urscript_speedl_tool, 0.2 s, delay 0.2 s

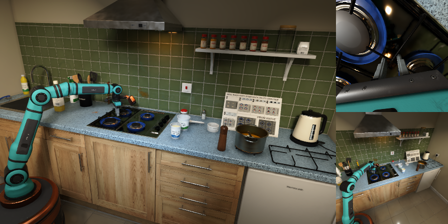R -418 692 1731, 0 100 0, -46 0 89, 28. Base. Camera 720, 1 36 93, 100 -3 0

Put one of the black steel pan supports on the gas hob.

speedl(in_tool([0.000, 0.000, 0.000, 0.00, 0.00, 0.00]), a=5)
rq_move(150)
set_base([0.000, 0.000, 0.00])
